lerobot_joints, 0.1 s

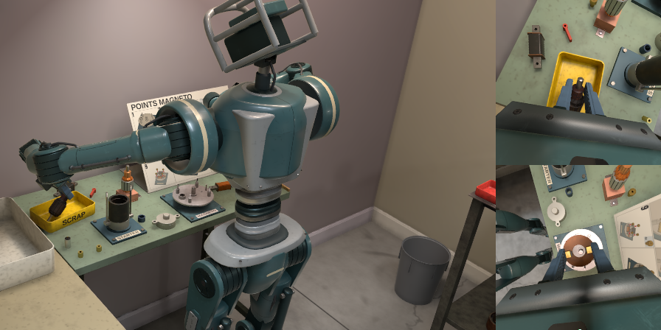R joints 87 41 -105 113 -93 55 -19, 396 -72 987, 0 36 -93, 100 0 0, 47. L joints 61 51 -81 66 -69 59 -77, 535 299 902, 11 -50 -86, -98 -21 -1, 22. Torso joints 507. Base. Camera -1000 974 1891, 65 -61 -46, -64 -76 11
{"right_j1.pos": 86.7, "right_j2.pos": 41.1, "right_j3.pos": -105.5, "right_j4.pos": 113.4, "right_j5.pos": -92.8, "right_j6.pos": 54.8, "right_j7.pos": -19.0, "right_grip.pos": 43, "left_j1.pos": 61.5, "left_j2.pos": 51.4, "left_j3.pos": -81.3, "left_j4.pos": 66.3, "left_j5.pos": -69.0, "left_j6.pos": 58.9, "left_j7.pos": -76.8, "left_grip.pos": 20, "t1.pos": 507.4, "forward.pos": 0.0, "left.pos": 0.0, "turn_left.pos": 0.0}

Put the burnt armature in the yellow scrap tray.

{"right_j1.pos": 86.7, "right_j2.pos": 41.0, "right_j3.pos": -105.5, "right_j4.pos": 113.3, "right_j5.pos": -92.7, "right_j6.pos": 54.8, "right_j7.pos": -19.0, "right_grip.pos": 34, "left_j1.pos": 62.2, "left_j2.pos": 49.4, "left_j3.pos": -83.2, "left_j4.pos": 66.0, "left_j5.pos": -72.2, "left_j6.pos": 58.3, "left_j7.pos": -73.9, "left_grip.pos": 0, "t1.pos": 507.4, "forward.pos": -0.1, "left.pos": 0.0, "turn_left.pos": 0.0}
